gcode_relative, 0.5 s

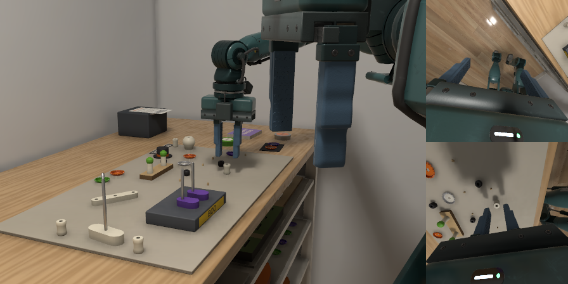R 305 -424 908, 1 0 -100, -91 41 -1, 29. L 348 182 1085, 0 0 -100, 0 -100 0, 110. Base. Camera 471 535 1165, -13 -96 -24, -99 14 0

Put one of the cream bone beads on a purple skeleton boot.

T1 G91 G1 X-0.1 Y-2.4 Z-32.9
